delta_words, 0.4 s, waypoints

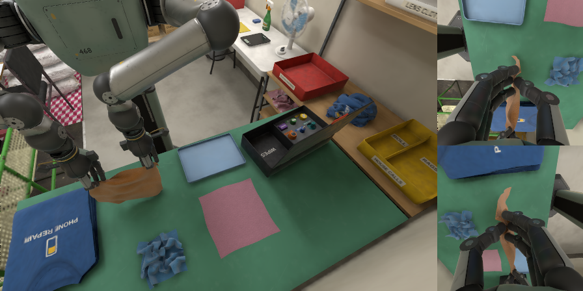R -413 602 300, 0 100 0, -38 0 92, 1, tips 0 -16 143, 23 -5 144, 0 2 145, -23 -6 144. L -246 604 375, 0 100 0, 38 0 -92, 0, tips 0 16 143, 23 6 144, 0 -1 146, -23 5 144. Base. Camera 820, 0 81 59, 100 0 0

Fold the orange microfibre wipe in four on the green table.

R left 5 up 38 away 21 cw 1 close 1t500504499i500499499m500496499r500500500 L left 3 up 38 away 16 cw 1t500494498i500500501m500507497r500500500 B500500500
